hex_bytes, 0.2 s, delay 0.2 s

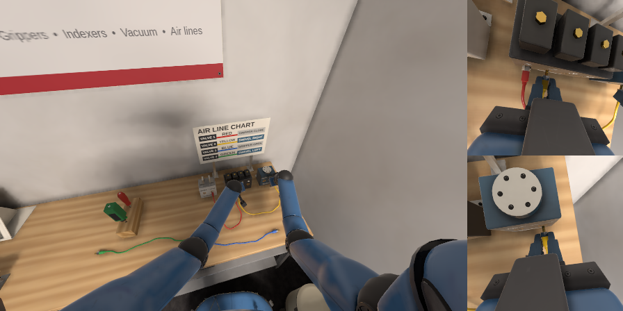R 252 808 598, -1 87 50, 96 -12 24, 14. L 20 808 541, 8 85 51, 95 -23 23, 14. Base. Camera 1747, 0 69 72, 100 0 0

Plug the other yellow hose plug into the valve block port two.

85980481A8038117FEFD486680A82680B819816FFE7FA8007FE
